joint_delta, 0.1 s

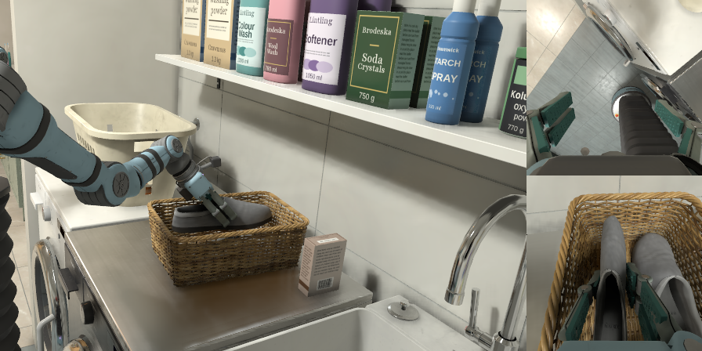R joints 44 11 56 -24 -73 -129, 584 -426 102, 38 -55 -75, -82 -57 1, 36. L joints 68 0 46 0 -114 0, 553 212 208, 0 0 -100, 0 -100 0, 120. Torso joints 431. Camera -548 -740 580, 94 18 -30, 21 -97 8

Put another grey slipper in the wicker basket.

R494497435492571533484 L500501500501499500500
